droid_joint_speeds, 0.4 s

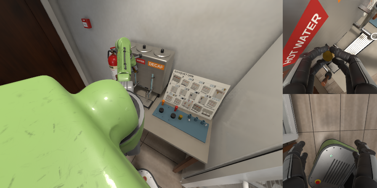R joints 0 -33 45 28 154 50 -31, 224 -234 436, -3 -15 -99, -89 -45 9, 126, tips 18 -74 147, 18 74 147, -18 74 147, -18 -74 147. L joints 64 28 76 13 54 -116 46, 413 718 1048, 40 21 -89, -32 -88 -35, 3, tips 19 6 145, 18 -13 147, -18 -9 147, -18 14 148. Torso joints 652. Base. Head 58 46. Camera 74 70 1501, 37 59 -72, 85 -53 0

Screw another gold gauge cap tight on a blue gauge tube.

[0.01, 0.00, 0.00, 0.00, 0.00, -0.01, -0.01, 0.00, 0.000, 0.000, 0.000, 0.000, 0.000, 0.000, 0.000, 0.000, 0.000, 0.000, 0.000, 0.000, 0.00, -0.04, -0.21, 0.41, 0.12, -0.21, -1.92, 1.00, -0.001, 0.006, 0.002, 0.000, -0.004, 0.002, 0.000, -0.006, 0.002, 0.000, 0.003, 0.000, 0.000, 0.000, 0.000, 0.000, 0.00, 0.00]
